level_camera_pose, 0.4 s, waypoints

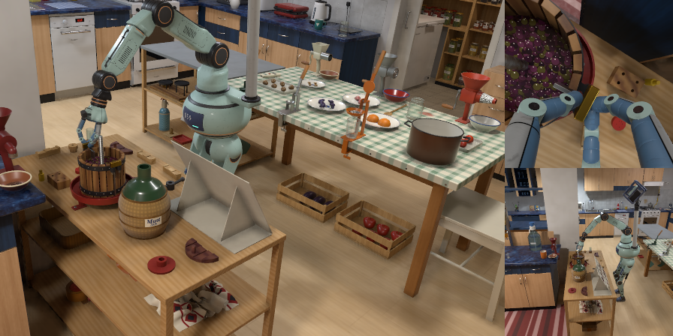R -573 819 1768, -22 92 -31, -72 7 69, 9, tips 0 -17 147, 7 8 144, -6 8 143. Base. Camera 1021, 4 44 90, 100 -8 0
R357705692478592469428507569009t500500500i500500500m500500500 B500500500

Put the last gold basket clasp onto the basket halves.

R357703692478592469428507569028t500492499i511504502m488504502
